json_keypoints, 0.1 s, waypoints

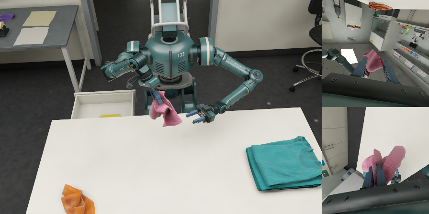R 567 -73 1279, 31 38 -87, -71 -52 -48, 9. L 462 93 1040, 53 -82 21, 84 54 0, 45. Base. Camera 1593 -52 2281, -70 -1 -71, 3 100 -4
{"right": {"points": [529.2, -118.5, 1383.3, 576.8, -65.8, 1285.5, 556.4, -80.8, 1271.8]}, "left": {"points": [398.1, 192.0, 1014.9, 489.1, 110.9, 1039.5, 434.5, 75.7, 1039.5]}, "base": [0.0, 0.0, 0.000]}

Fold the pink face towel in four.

{"right": {"points": [525.7, -116.4, 1382.8, 575.5, -67.2, 1284.5, 556.9, -79.1, 1272.4]}, "left": {"points": [400.1, 187.0, 1012.2, 492.4, 108.7, 1040.2, 438.7, 72.1, 1039.9]}, "base": [-0.2, 0.0, 0.000]}
